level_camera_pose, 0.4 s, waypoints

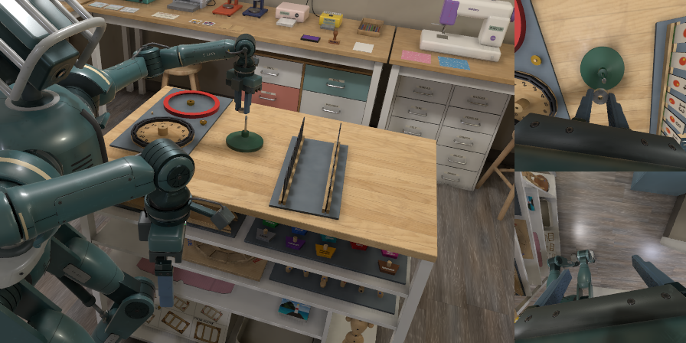R -100 582 565, 0 100 0, 3 0 -100, 110. L 2 697 1417, 1 100 -1, 81 -1 -59, 25. Base. Camera 835, 4 55 83, 100 -7 0
R475645391500600500503500400110 L500674604501600499581499441025 B500500500

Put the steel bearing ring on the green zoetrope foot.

L502675603501600500581499441000
